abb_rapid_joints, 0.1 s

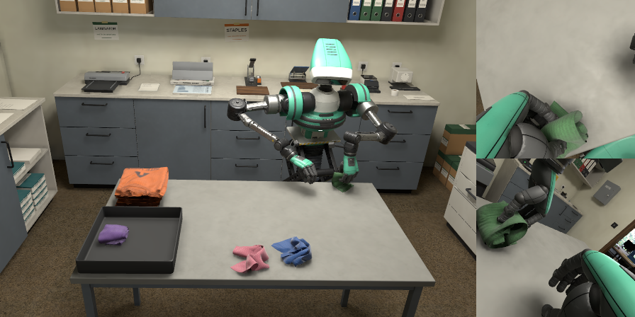R joints 18 90 -29 126 78 -17 0, 473 -236 60, 28 21 -94, 75 57 35, 26, tips 15 27 124, 21 67 125, 4 67 125, -13 68 121, -27 70 110. L joints 79 9 -70 82 63 -100 64, 470 -64 58, -53 1 -85, -85 3 53, 8, tips 15 -37 124, 20 -61 125, 4 -60 124, -12 -56 121, -27 -57 109. Torso joints 216. Base. Camera 2064 -1026 1012, -87 23 -44, 24 97 3
T_ROB_R: MoveAbsJ [17.9,90.3,-28.5,125.7,77.9,-16.6,0.3], vmax, fine, tool0;
T_ROB_R: g_MoveTo 25.7;
T_ROB_R: Set_thumb [15.1,26.6,124.1];
T_ROB_R: Set_index [20.9,67.2,125.3];
T_ROB_R: Set_middle [3.9,67.4,125.3];
T_ROB_R: Set_ring [-12.6,68.0,121.5];
T_ROB_R: Set_little [-27.4,70.1,109.6];
T_ROB_L: MoveAbsJ [78.6,8.7,-70.1,81.6,62.8,-99.9,64.1], vmax, fine, tool0;
T_ROB_L: g_MoveTo 8.1;
T_ROB_L: Set_thumb [15.4,-37.3,123.5];
T_ROB_L: Set_index [20.4,-60.6,125.0];
T_ROB_L: Set_middle [4.0,-60.2,124.3];
T_ROB_L: Set_ring [-12.3,-56.2,120.8];
T_ROB_L: Set_little [-27.2,-56.9,109.3];
Set_torso [216.3];
Set_base [0.0,0.0,0.0];

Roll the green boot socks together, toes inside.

T_ROB_R: MoveAbsJ [17.9,90.4,-28.5,125.7,78.0,-16.6,0.2], vmax, fine, tool0;
T_ROB_R: g_MoveTo 25.5;
T_ROB_R: Set_thumb [15.2,26.9,124.4];
T_ROB_R: Set_index [20.9,66.6,125.5];
T_ROB_R: Set_middle [3.9,67.3,125.3];
T_ROB_R: Set_ring [-12.6,67.9,121.5];
T_ROB_R: Set_little [-27.4,70.0,109.6];
T_ROB_L: MoveAbsJ [79.6,6.1,-71.0,72.9,67.9,-99.7,60.1], vmax, fine, tool0;
T_ROB_L: g_MoveTo 0.0;
T_ROB_L: Set_thumb [18.4,-64.9,110.8];
T_ROB_L: Set_index [19.9,-44.4,118.8];
T_ROB_L: Set_middle [4.2,-53.5,121.5];
T_ROB_L: Set_ring [-12.6,-54.8,120.3];
T_ROB_L: Set_little [-27.2,-56.8,109.3];
